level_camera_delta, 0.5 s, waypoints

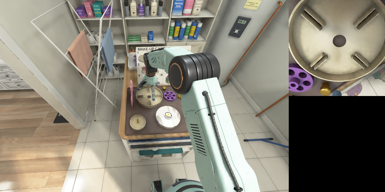R 37 595 551, -1 100 0, -30 0 95, 142, tips 0 -81 147, 71 41 146, -71 41 146. Base. Camera 1533, 0 77 64, 100 0 0

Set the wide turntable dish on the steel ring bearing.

R498516504500500500500t500498500i501500500m499500500 B500500500
